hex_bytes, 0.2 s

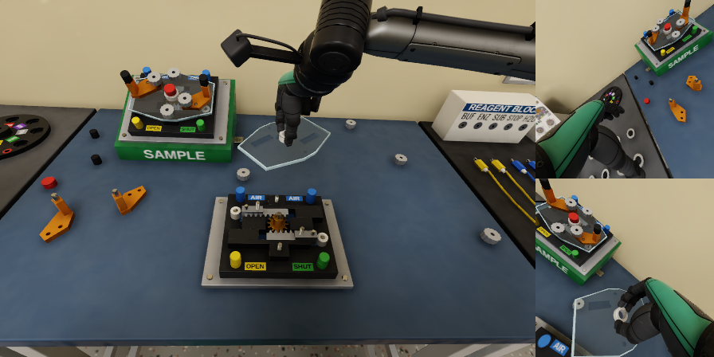R 49 258 395, -1 100 4, -10 -4 99, 20, tips 15 28 124, 24 63 125, 6 63 125, -10 43 56, -22 42 51. L -441 225 211, 0 100 0, 10 0 -100, 96, tips 15 12 123, 21 -106 124, 4 -106 125, -13 -107 122, -28 -104 102. Base. Head -16 32. Camera 378, 4 69 73, 100 -6 0

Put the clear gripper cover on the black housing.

84861C7A780B7F6A6BF217FB7F180A800800800800800800800800800800800800800800800800800800000800800800800800800800800800800800800800800800800800800800800
